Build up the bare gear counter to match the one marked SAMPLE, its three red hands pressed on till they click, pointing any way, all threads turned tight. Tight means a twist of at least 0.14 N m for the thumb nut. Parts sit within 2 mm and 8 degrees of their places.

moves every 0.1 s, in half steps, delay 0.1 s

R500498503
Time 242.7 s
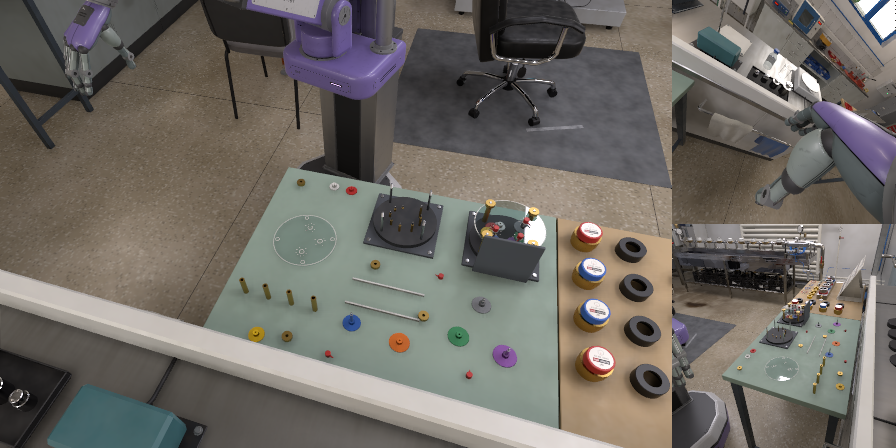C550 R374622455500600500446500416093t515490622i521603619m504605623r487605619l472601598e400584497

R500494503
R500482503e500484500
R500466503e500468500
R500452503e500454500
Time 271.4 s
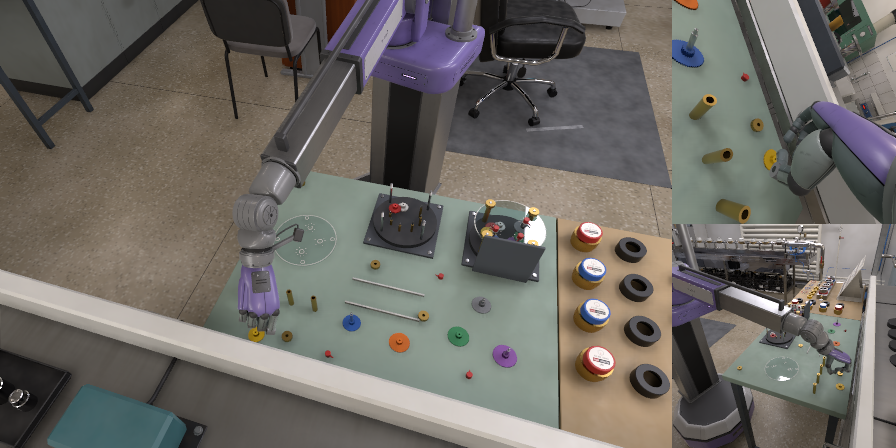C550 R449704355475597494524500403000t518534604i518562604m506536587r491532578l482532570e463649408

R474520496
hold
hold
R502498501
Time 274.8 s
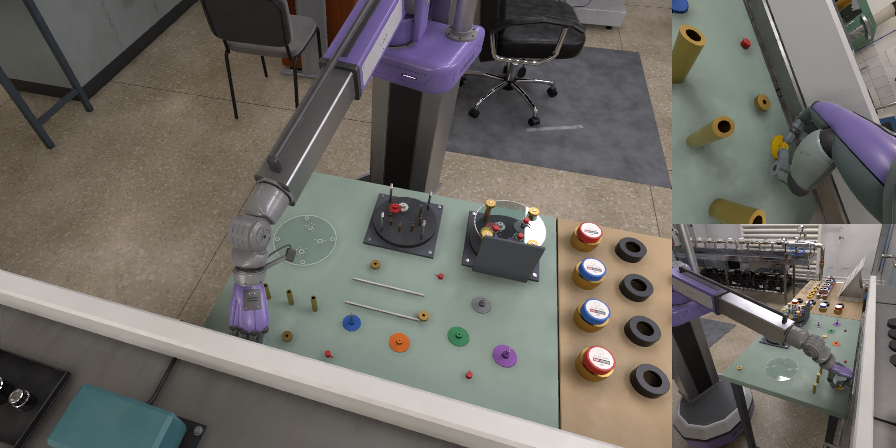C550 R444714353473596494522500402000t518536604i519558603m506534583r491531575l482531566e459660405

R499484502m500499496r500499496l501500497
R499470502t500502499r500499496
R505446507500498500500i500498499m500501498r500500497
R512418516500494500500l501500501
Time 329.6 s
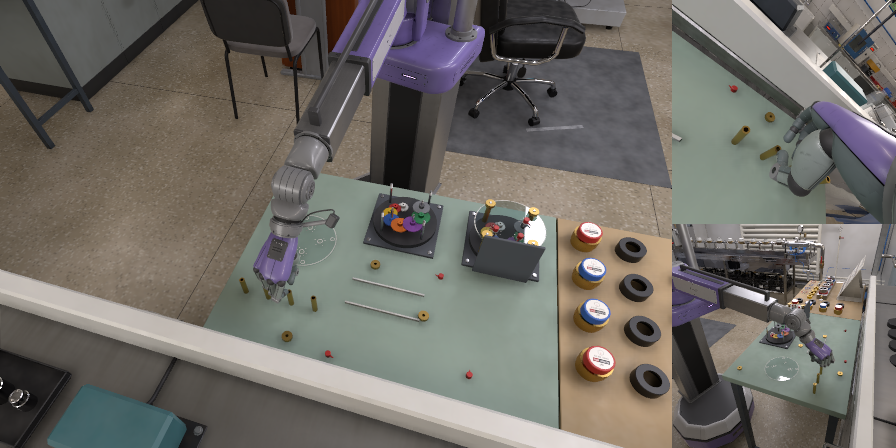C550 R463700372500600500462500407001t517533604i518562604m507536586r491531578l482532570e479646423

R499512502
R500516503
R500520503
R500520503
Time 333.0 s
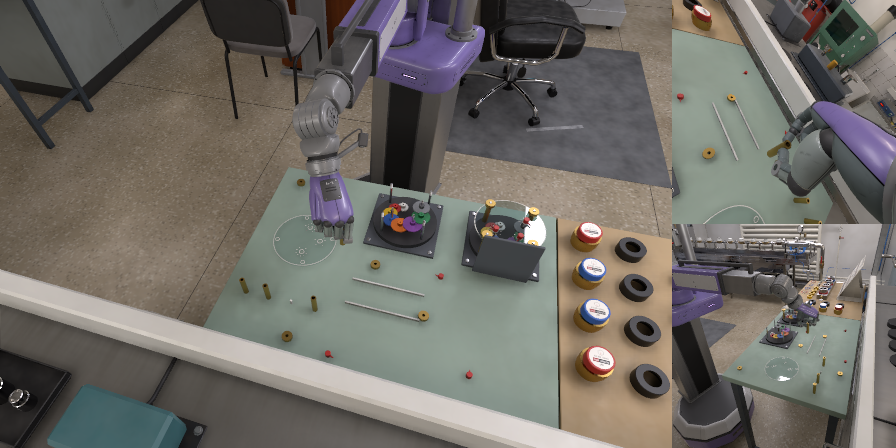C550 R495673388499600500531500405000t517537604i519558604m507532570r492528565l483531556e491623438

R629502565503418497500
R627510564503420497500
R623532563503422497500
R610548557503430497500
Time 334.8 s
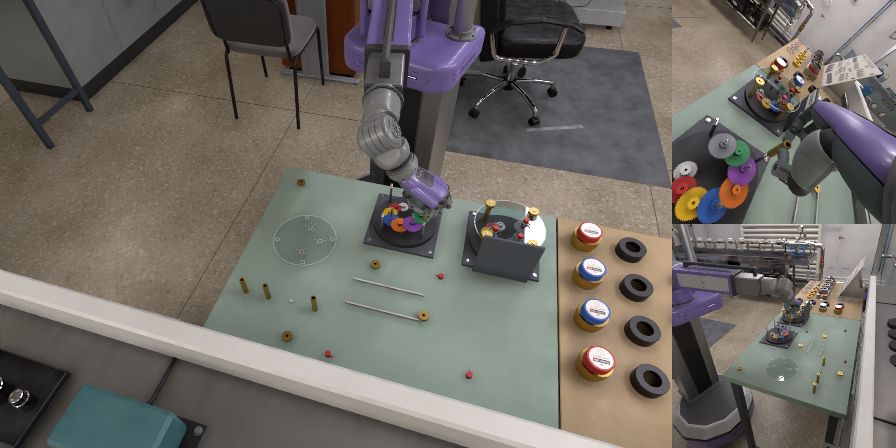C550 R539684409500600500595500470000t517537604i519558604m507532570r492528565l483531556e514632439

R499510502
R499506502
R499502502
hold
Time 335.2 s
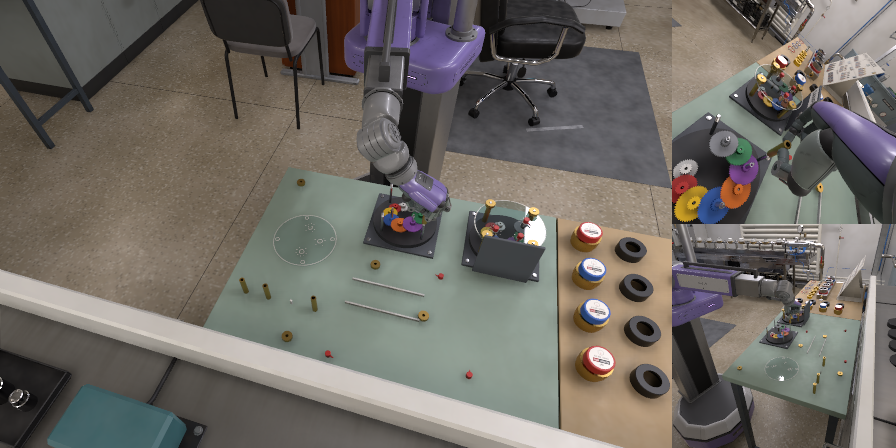C550 R539686409500600500595500470000t517537604i519558604m507532570r492528565l483531556e514634439

hold
R500512503
R500528503
R499542502
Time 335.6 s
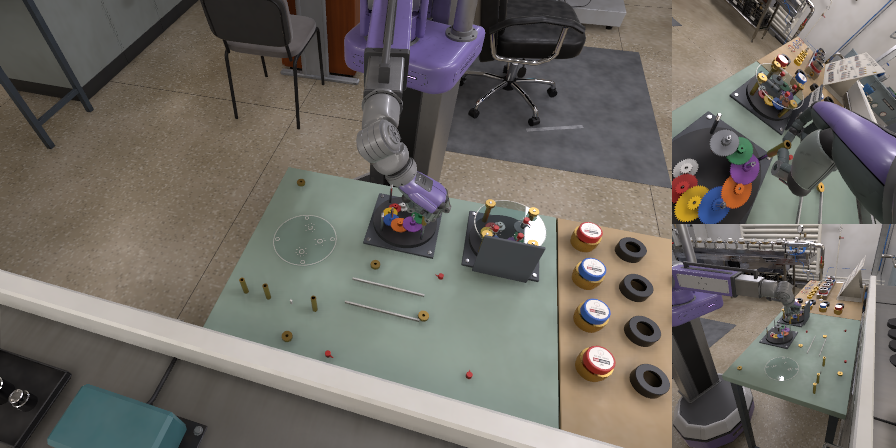C550 R539688410500600500595500470000t517537604i519558604m507532570r492528565l483531556e514635439

R499548502
R499546502
R500542503
R499530502
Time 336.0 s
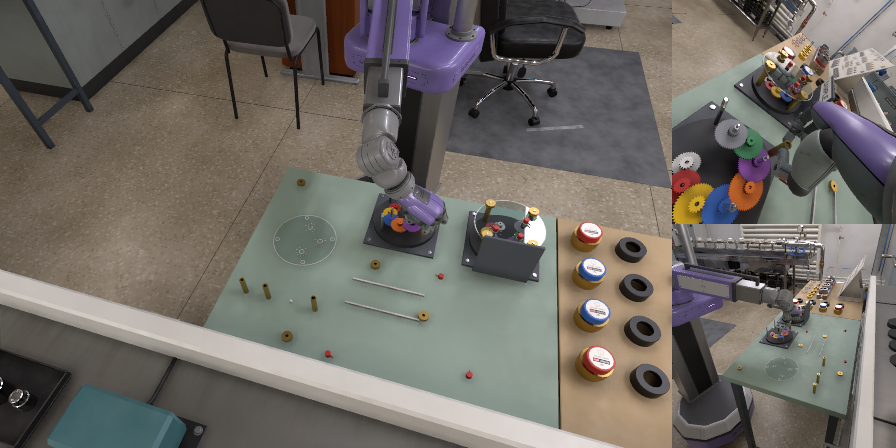C550 R539698409500600500595500470000t517537604i519558604m507532570r492528565l483531556e514643439

R500518503t502505497r500501498
R500508503
hold
hold
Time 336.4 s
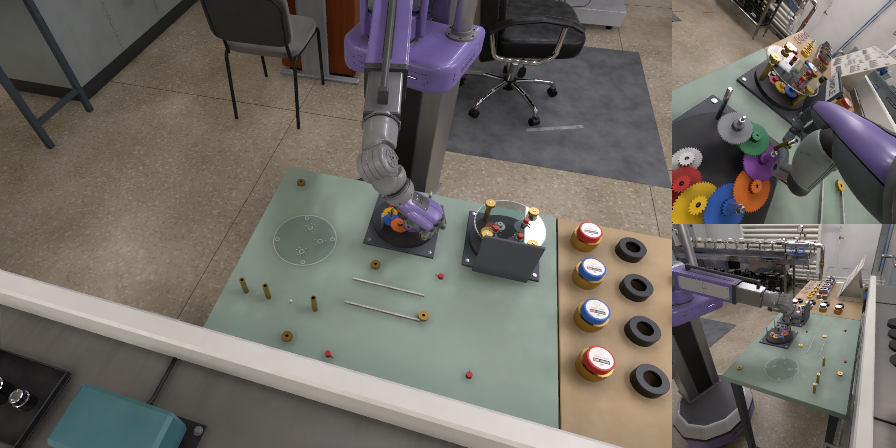C550 R539702409500600500595500470000t518537604i519558604m507532570r492529564l483531556e514647439

hold
Rt500502498i500498499r500500499
Rt499500500i500500499r500499500l500499500
Rt500499500i500501500r499500500l500499500
Rr500501500l500501500
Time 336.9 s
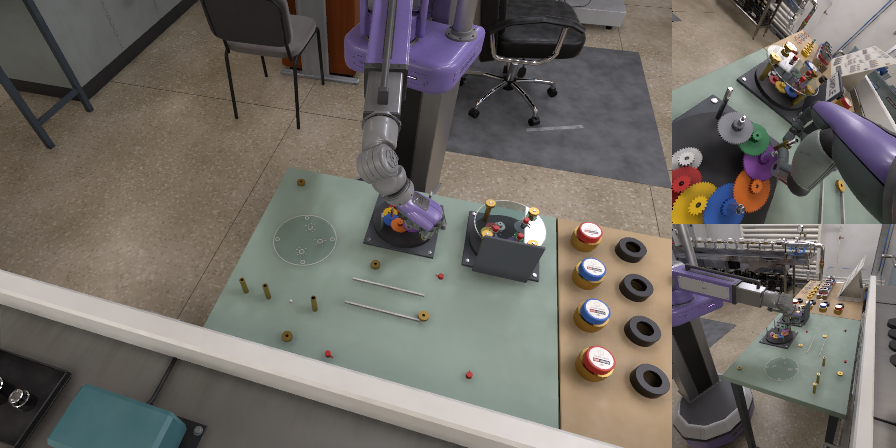C550 R539702409500600500595500470000t518537604i519559604m507532570r492529564l483531556e514647439

Rt501498500i500501500r500501500l500501500
hold
Rt500494501i499505501m500500501l500500501
Rm500502505r500500503l500500507
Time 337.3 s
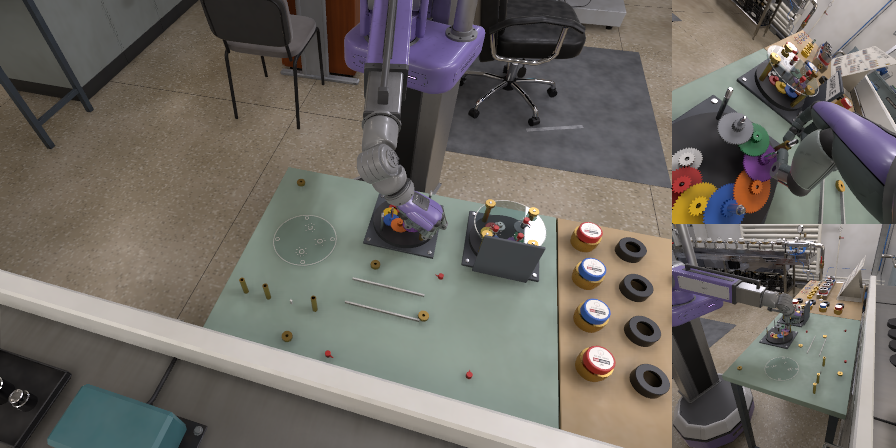C550 R539702410500600500595500470000t518535604i519560604m507532570r492529565l483532556e514647439

Rt499497500m500501507r500499507l500500506
Rm499502512r499501510l500500507
R499490502m499502507l500499507
R499476502m499503505r499502506l500501508
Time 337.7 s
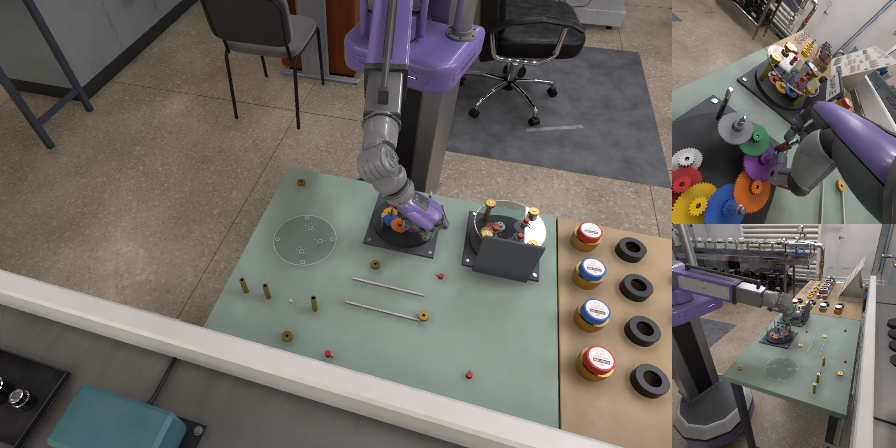C550 R539702410500600500595500470004t517530604i518565605m507533578r492529571l482531562e514647439

R491450498500506500500m500501503l500501502
R478420489500514500500m500501503r500501502l500501502
R453412472500532500500l500501502
R422426453500554500500m500501503l500501503
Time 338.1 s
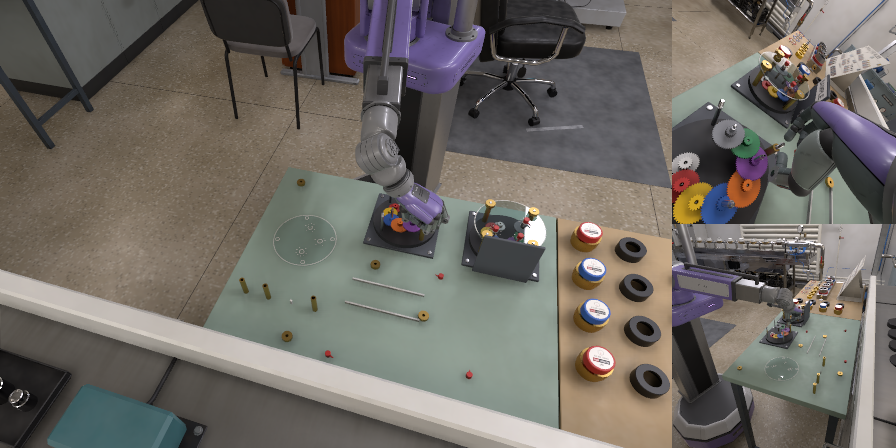C550 R537693408500600500594500466005t517530604i518565605m506535584r491531577l482532568e513639439

R398454437500572500500
R383478427500582500500
R379494423499586502500l500500501
R377500424499586502500
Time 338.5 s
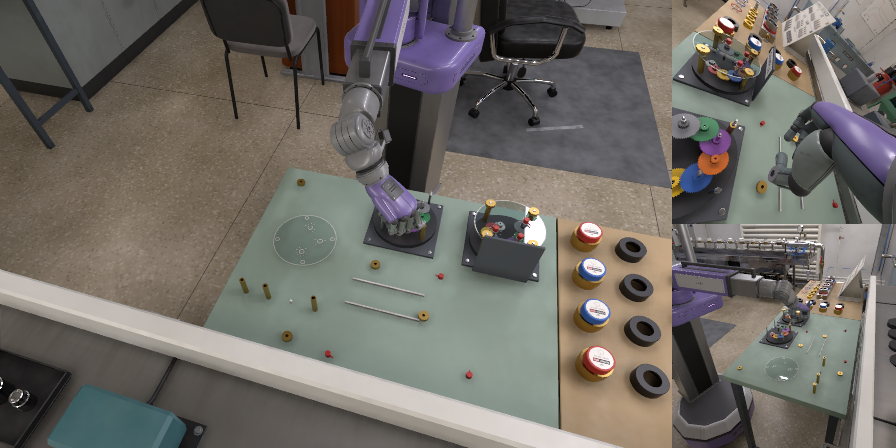C550 R519682397501600501571500429006t517530604i518565605m506536586r491531578l482533570e502631438

R377512424497586503500
R377530424497586503500
R382554426497584503500
R388576428497582503500
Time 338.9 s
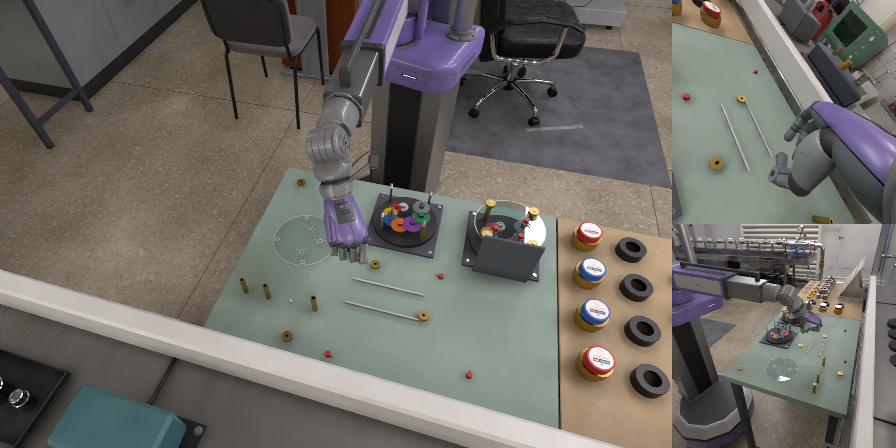C550 R496685381501600501520501402006t517530604i518565605m506536586r491531578l482532570e493633432

R407576442497568503500
R437558463497546503500
R466530481497524503500
R486512495
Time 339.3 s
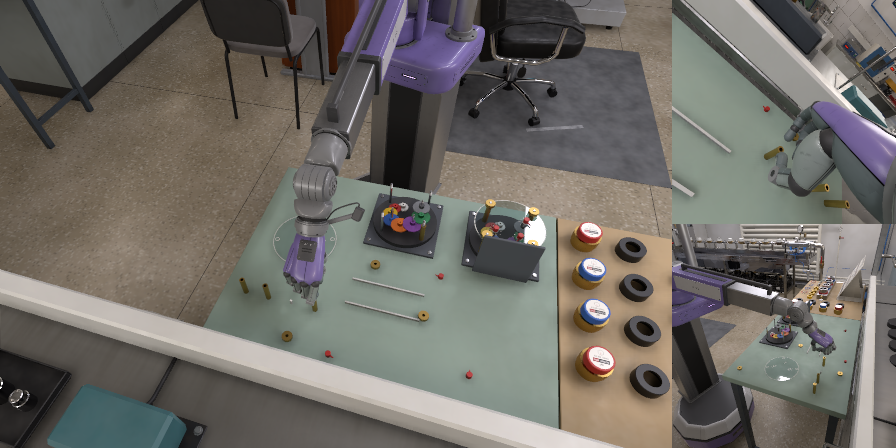C550 R477699369501600500475501403006t517530604i518565605m506536586r491531578l482532570e488644421

hold
hold
hold
R499506502
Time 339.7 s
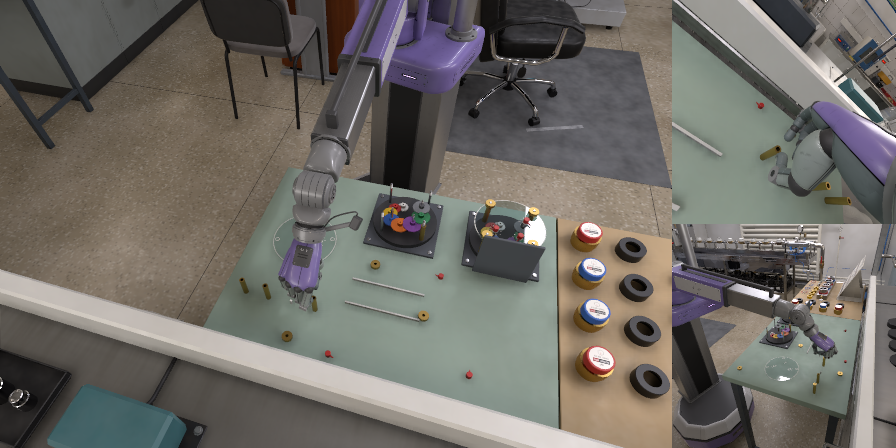C550 R476700368500600500471500404006t517530604i518565605m506536586r491531578l482532570e488646420

R499514502
R500522503
R500524503500502500500
R500520503
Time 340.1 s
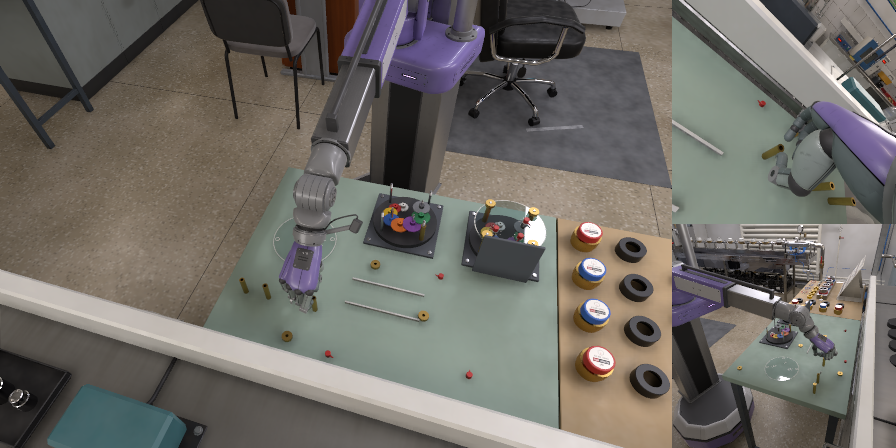C550 R476703368500600500471500404006t517530604i518565605m506536586r491531578l482532570e488649420

R499516502
hold
hold
R500498503
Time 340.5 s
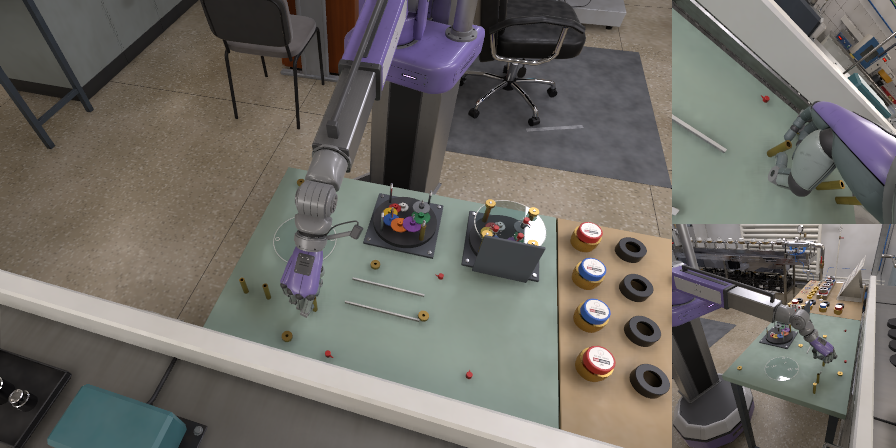C550 R476707368500600500470500405006t517530604i518565605m506536586r491531578l482532570e488652420

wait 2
Rt500504500i500496499
Rt500505500i501495499
Ri501495499
Ri501495499
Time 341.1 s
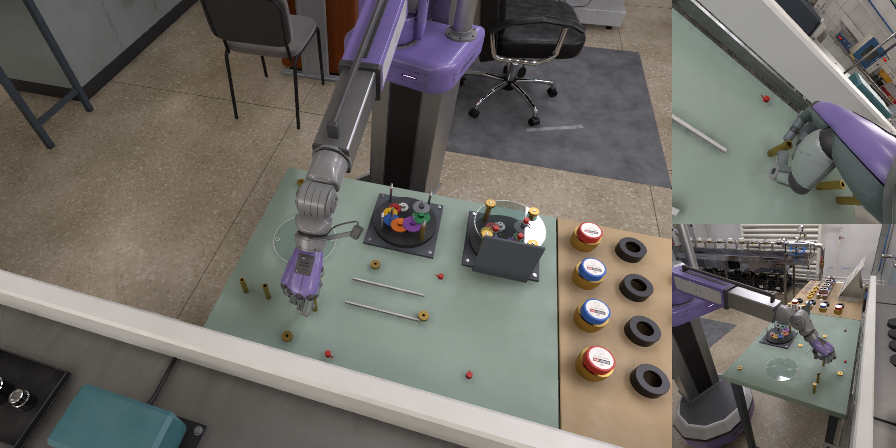C550 R476707368500600500470500405000t517534604i518561605m506536586r491531578l482532570e488652420

Rt500502500i500495499
Rt500498499i500499499
Rt501500498i501498498m500499499r500499498l501500499
Rt501503497i501497497m500498496r500499496l501499496
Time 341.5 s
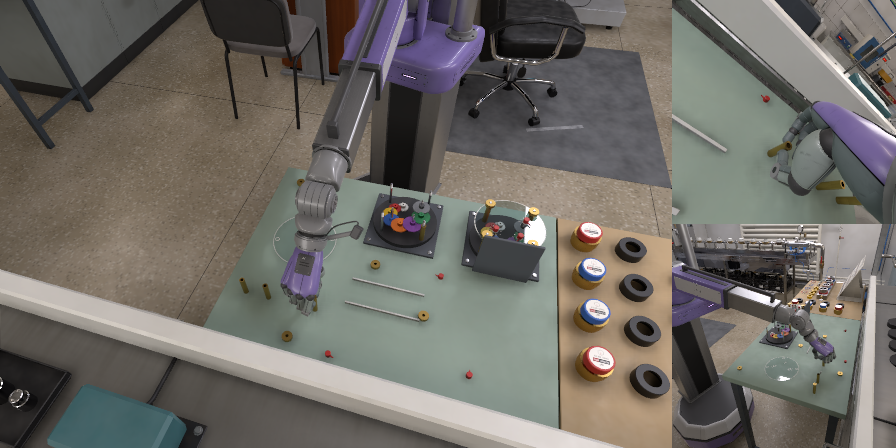C550 R476707368500600500470500405000t517534604i519559604m506536586r491531578l482532570e488652420

Rl502499496
R499496502t500505499i500496499m500498496r500499496l502499496
R499492502m500498496r500499496l502500496
R500490503i501495498m500499496r500499496l501499496
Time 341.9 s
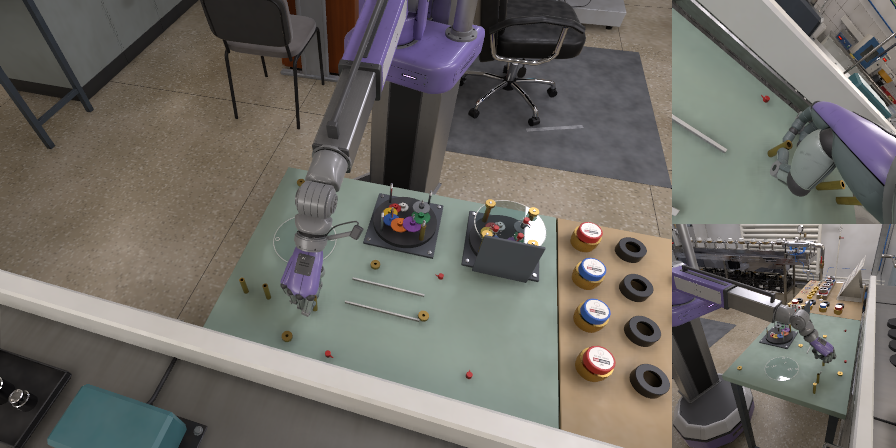C550 R476707368500600500470500405000t518536603i519558603m506534582r492530574l483531565e488652420

R499482504t500504498i501494497m500499496r500499496l501499496
R499470504m500499496r500499496l500499496
R503446505500502500500m500499496r500499496
R512416513500508500500m500499496r500499496l500500498
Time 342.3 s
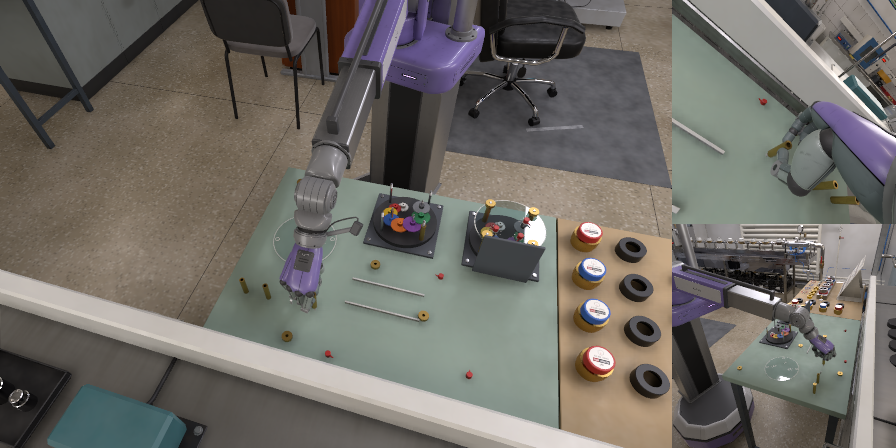C550 R476703368500600500470500405000t518536604i519558604m507533577r492529570l484530560e488649420

R533398535500522500500m500499496r500499496l500501498
R560396558500540500500
R586416581500556500500m500500497r500500497
R598450594500566500500
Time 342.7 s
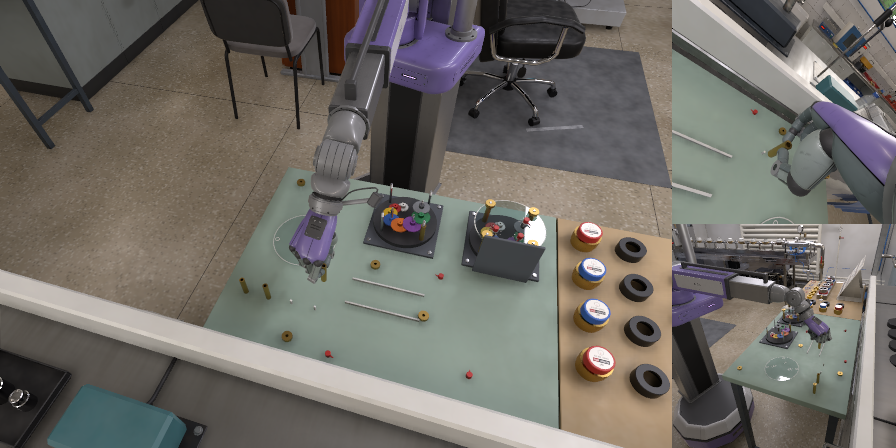C550 R484684376500600500452500412000t518536604i519558604m507532573r492528566l483531557e497634425

R604476599500570500500
R604492599502572501500m500501498r500501498
R606498601503572500500
R606500601503572500500
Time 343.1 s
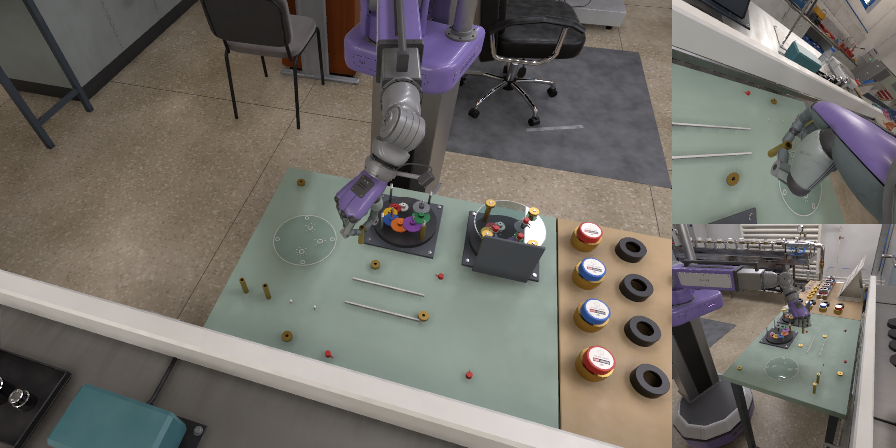C550 R505679395500600499417499444000t518536604i519558604m507532570r492528565l483531557e523629438

R606500601503572500500
R607500599503572500500
R606500598503572500500
R606500598504572498500
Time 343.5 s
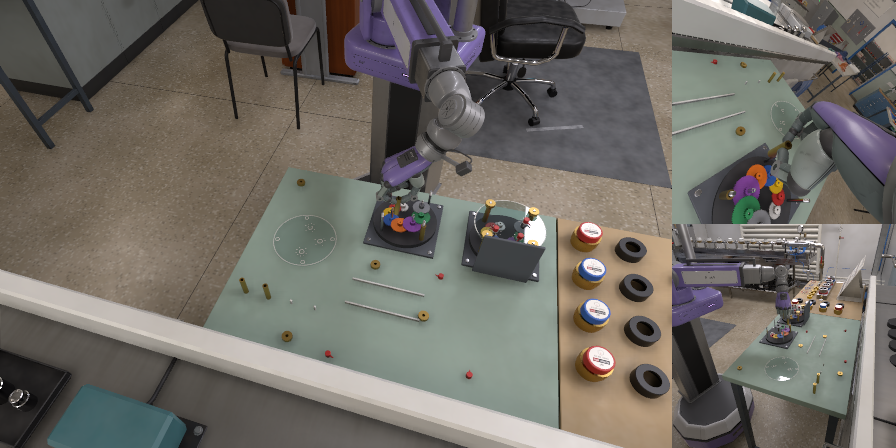C550 R526679415499600498401499490000t518536604i519558604m507533570r492529565l483531557e546629446

R597502593504566498500
R583504581504556498500
R559512557503540497500
R532520531503522497500
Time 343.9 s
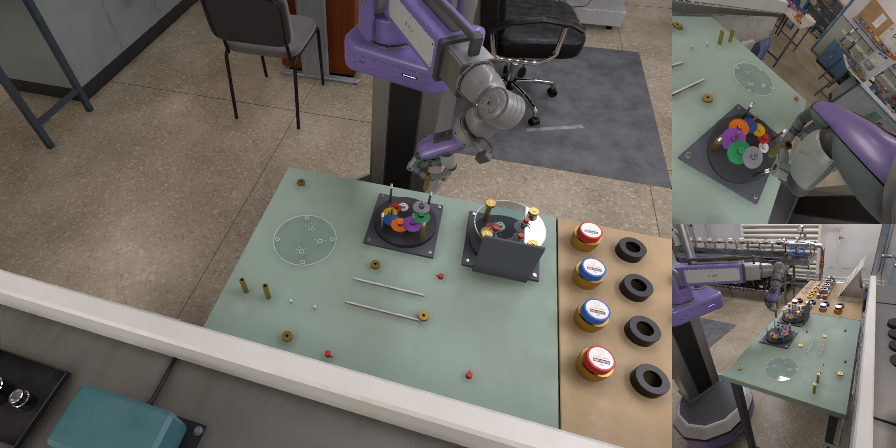C550 R544680432499600499405499531000t518536604i519558604m507533570r492529565l483531557e563629451

R512522513504510498500
hold
hold
hold
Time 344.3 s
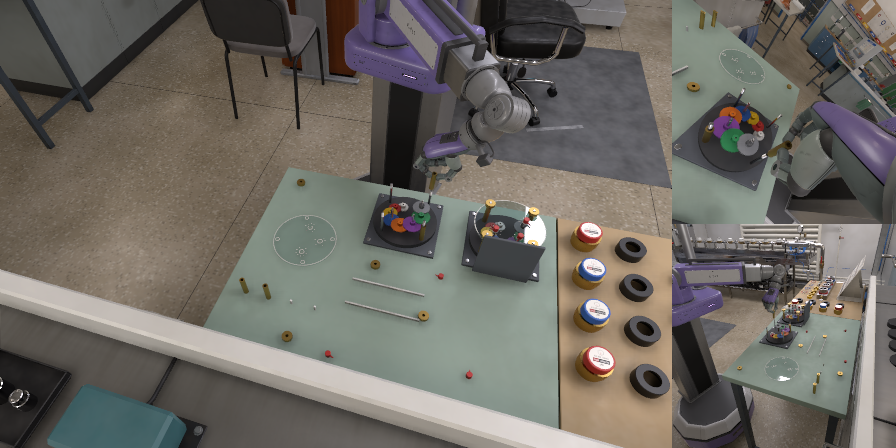C550 R546683434500600500407500538000t518536604i519558604m507533570r492529565l483531557e566632451

hold
hold
hold
R497500500
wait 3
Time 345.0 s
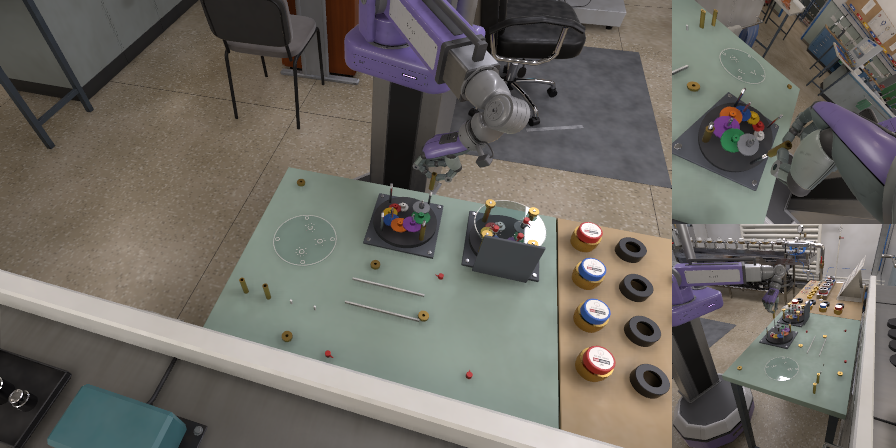C550 R546683434500600501407500538000t518536604i519558604m507533570r492529565l483531557e565632451

R500500500
R500502500
R500504500
R500508500
R500510500
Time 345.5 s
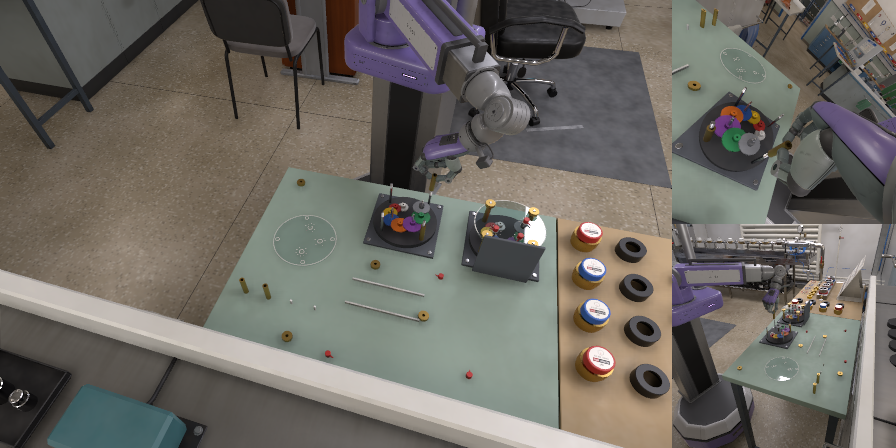C550 R546684434500600501407500538000t518536604i519558604m507533570r492529565l483531557e565632451

R499512502
R499508502
R499504502
hold
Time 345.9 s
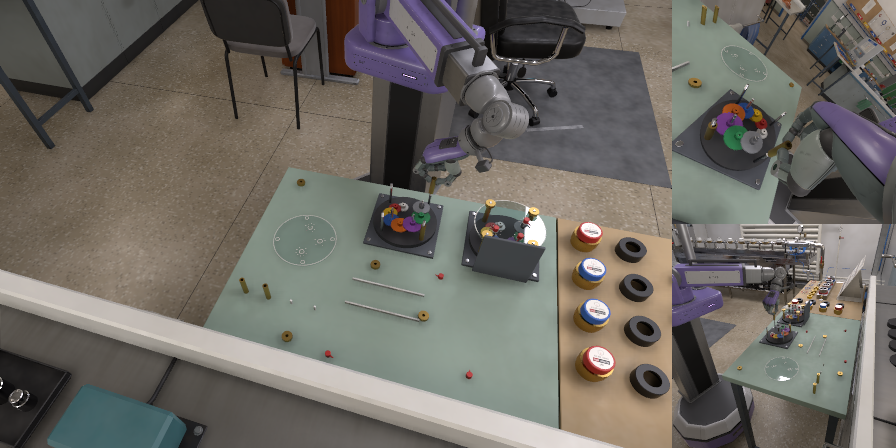C550 R547687434500600501407500538000t518536604i519558604m507533570r492529565l483531557e566634450

Rt499504497r500500498
hold
hold
R499510502
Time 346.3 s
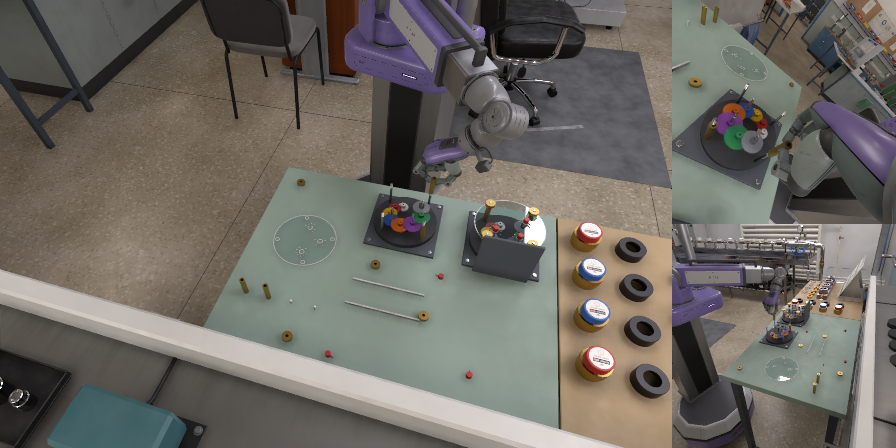C550 R547687434500600501407500538000t517536604i519558604m507533570r492529564l483531557e566634450

R499524502
R499540502
R499548502
R499548502
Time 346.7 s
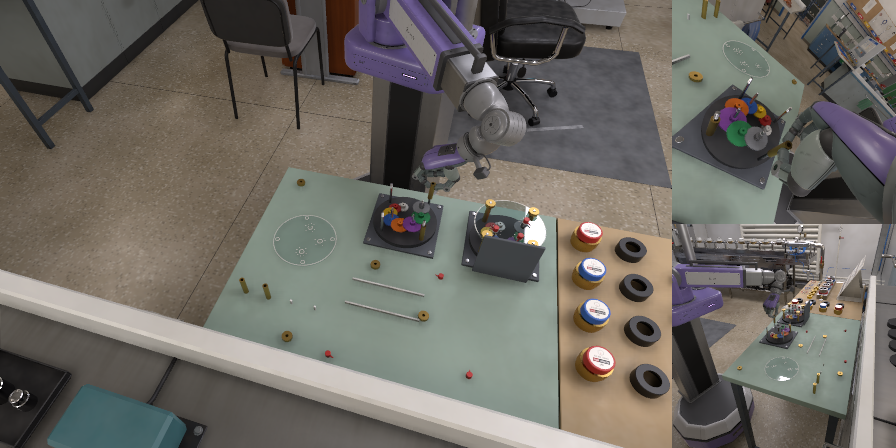C550 R547692434500600501407500538000t517537604i519558604m507533570r492529564l483531557e566638450

R499544502
R499532502
R499522502
R499510502
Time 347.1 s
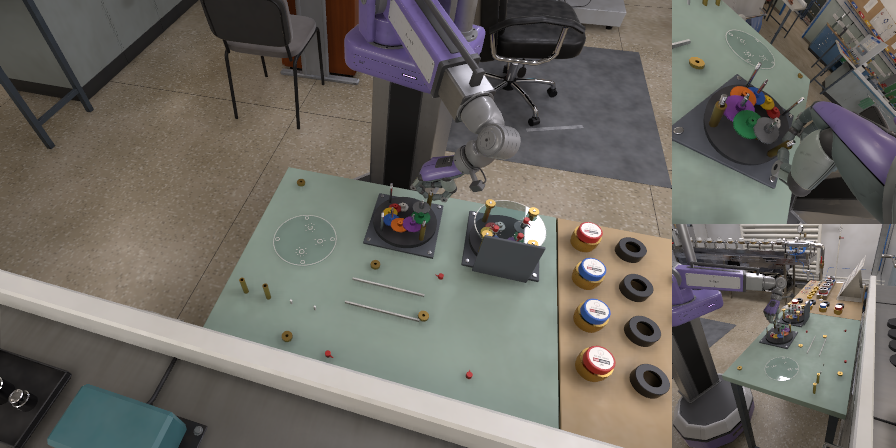C550 R547701434500600501407500538000t517537604i519558604m507533570r492529564l483531557e566645450

R499504502
R499500502
hold
hold
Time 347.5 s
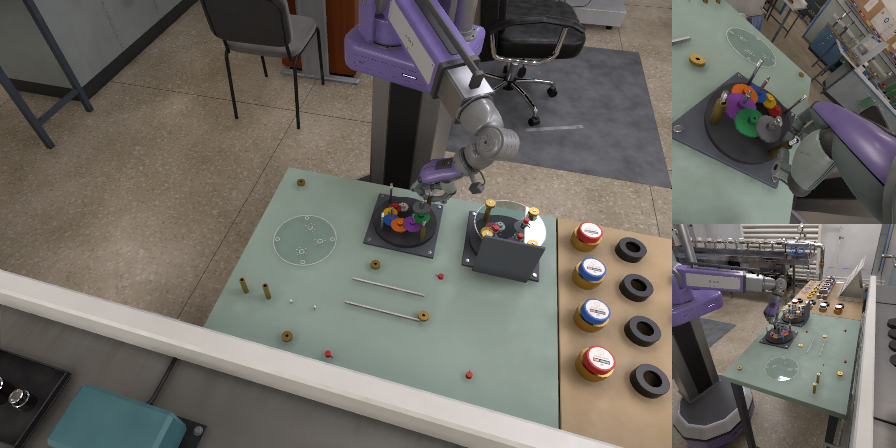C550 R547702434500600501407500538000t517537604i519558604m507533570r492529564l483531557e566647450

Rt500502499i501496498
Rt500501500i500499500r500500499
Rt500499500i500501500r500500501
Rr499500500
Rt500499500i500501500r500500499
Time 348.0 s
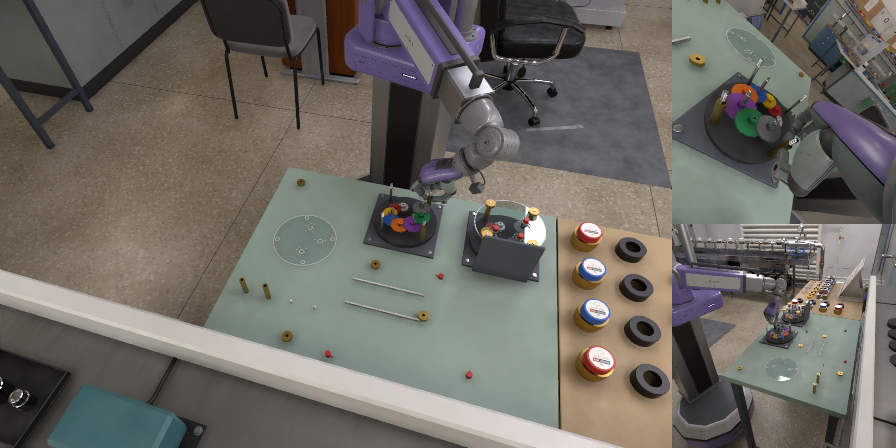C550 R547702434500600501407500538000t517536604i519559605m507533570r493529565l483531557e566647450

Rt500498500r500500499
Rt500495500i499504500
Rt500494500i499506500m500502505r500500503l500500502
Rt500497500i499504500m500501510r500499506l499500509
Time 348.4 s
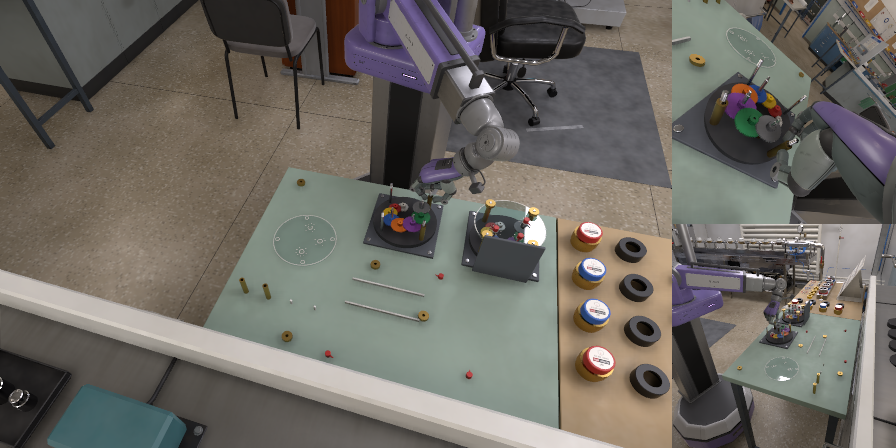C550 R547702434500600501407500538000t517533604i519561605m507533570r493529565l483531557e566647450

Rm500500510r499502509l500500506
R499494502m500502509r499502507l500501509
R499480502r499501504l500501506
R497460500m499503505r500501503l500501506
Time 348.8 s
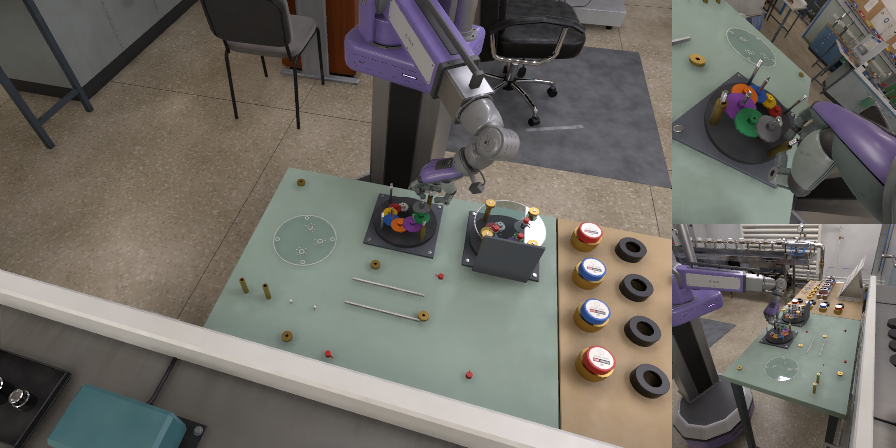C550 R547702434500600501407500538004t517530604i518565605m507534580r492530573l483531564e566647450

R491440498498498499500r500501503l500501502
R478440489498490499500l500501502
R450460472500476500500m500500502l500501502
R420484454500464500500
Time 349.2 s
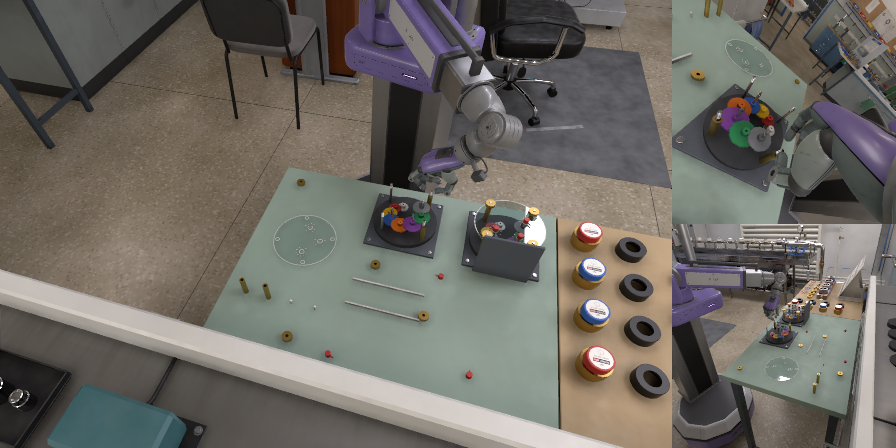C550 R545692433500600500407500536005t517530604i518565605m506536585r492531578l482532569e564638450

R395496440499452502500
R382498434499446502500
R375498430499442502500
R373498429499442502500
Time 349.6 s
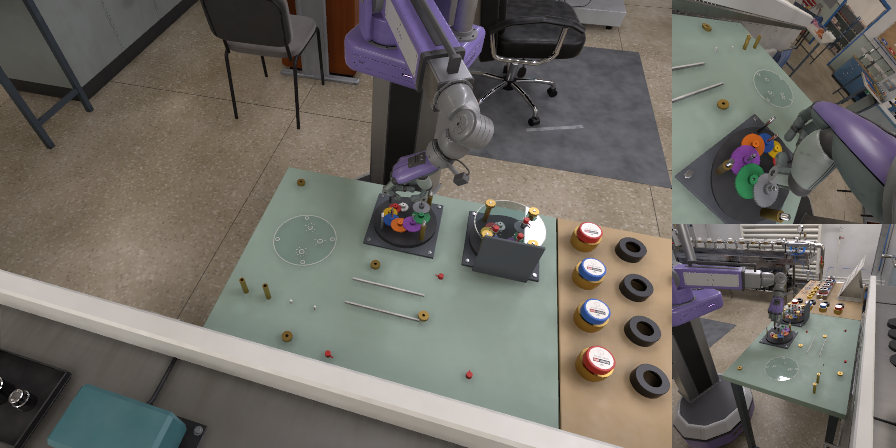C550 R527690422501600501400501507005t517530604i518565605m506536586r492531578l482532570e550637448

R373498429496442502500
R373500429496442502500
R375500430496442502500
R375498430496442502500
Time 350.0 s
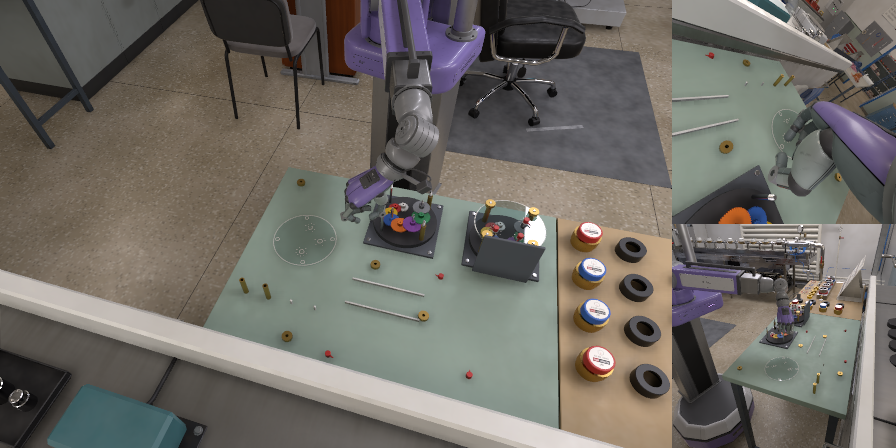C550 R502690407501600501405501468005t517530604i518565605m506536586r492531578l482532570e527637444

R376498429497442500500
R375500430497442500500
R373502429496442502500
R376512432496444502500
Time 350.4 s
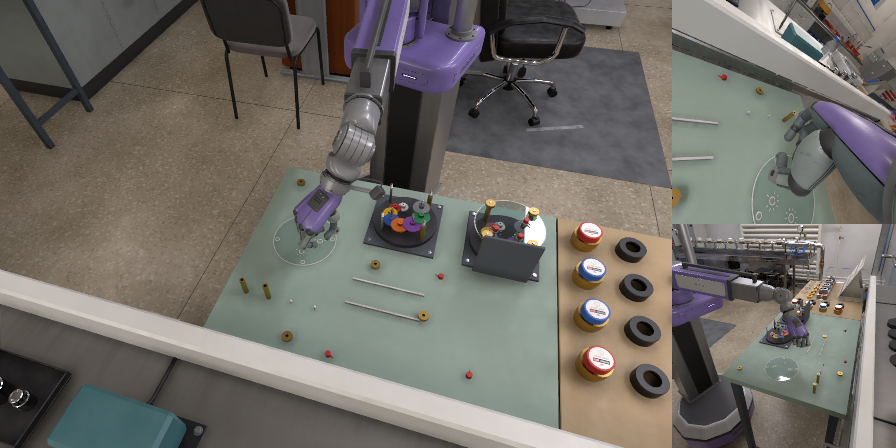C550 R478690393501600502426502433005t517530604i518565605m506536586r492531578l482532570e501637438

R382536434497446500500
R397550444497454500500
R425548461497468500500
R458532479497482500500
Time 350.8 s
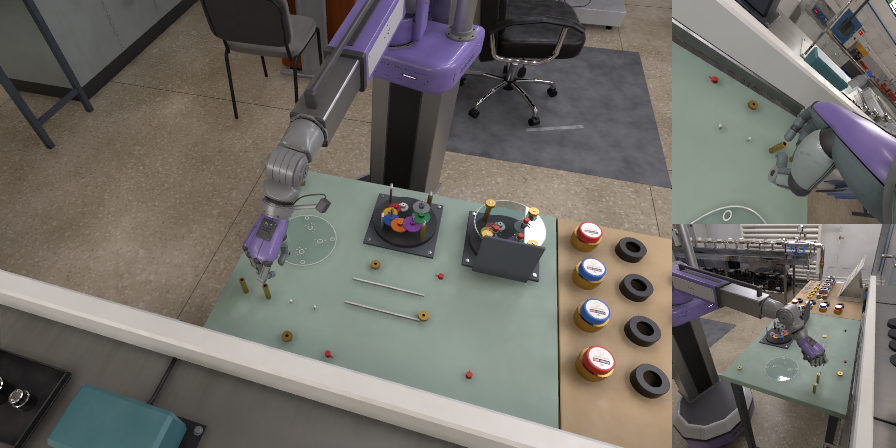C550 R455696379500600502454502411005t517530604i518565605m506536586r492531578l482532570e474642428

R483516493497492500500
R496502499
hold
hold
